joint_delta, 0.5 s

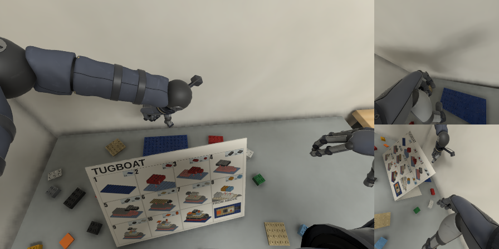R joints -37 42 70 136 98 -98 -30, 250 -401 272, 0 0 -100, 77 64 0, 96, tips 15 -12 123, 21 106 124, 4 106 125, -13 107 122, -28 104 102. L joints 98 8 -116 97 68 -89 134, 525 29 179, -1 0 -100, -75 -66 0, 23, tips 17 -21 106, 17 -73 108, 6 -44 74, -10 -40 66, -22 -39 60. Torso joints 725. Base. Camera 124 -11 669, 60 -8 -79, -13 -99 0

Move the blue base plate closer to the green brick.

R499500501500501500500500t500500500i500500500m500500500r500500500l500500500 L340485486413360526512501t500500500i500500500m501500500r500500500l500499500 B500500500
